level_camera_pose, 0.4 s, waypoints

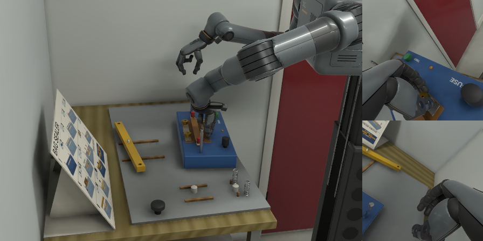R 55 631 1762, 0 100 1, -100 0 -3, 27, tips 17 25 123, 25 68 124, 6 69 124, -13 40 66. L 119 753 1461, 0 100 0, -28 0 -96, 12, tips 23 -34 123, 25 -62 124, 6 -62 124, -14 -43 57. Base. Camera 840, 1 44 90, 100 -3 0
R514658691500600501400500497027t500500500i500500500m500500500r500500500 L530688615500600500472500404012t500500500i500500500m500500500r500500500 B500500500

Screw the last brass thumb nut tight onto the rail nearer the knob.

Ri500501500 L530688616500600500471500404017t501504501i500496500m500498500r500501500
